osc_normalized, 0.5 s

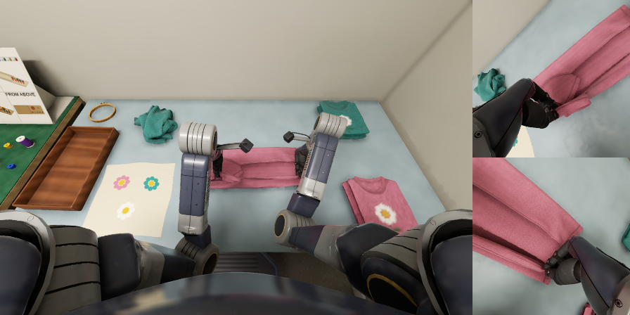R 404 -243 31, -57 0 -82, 82 0 -57, 0, tips 13 41 124, 21 49 125, 3 48 126, -12 47 121, -28 49 110. L 367 62 113, -32 0 -95, -95 0 32, 0, tips 14 -39 125, 21 -51 126, 4 -50 125, -13 -47 122, -28 -49 109. Base. Head 0 58. Camera 101 0 630, 53 0 -85, 0 -100 0

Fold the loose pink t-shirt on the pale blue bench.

[0.001, -0.004, -0.002, 0.000, 0.000, 0.000, 1.00, 0.000, 0.000, 0.000, 0.000, 0.000, 0.000, 0.000, 0.000, 0.000, 0.000, 0.000, 0.000, 0.000, 0.000, 0.000, 0.316, -0.003, -0.090, -0.003, 0.312, 0.003, 1.00, 0.000, 0.000, 0.000, 0.000, 0.000, 0.000, 0.000, 0.000, 0.000, 0.000, 0.000, 0.000, 0.000, 0.000, 0.000, 0.000, 0.000, 0.000, 0.000, 0.000]
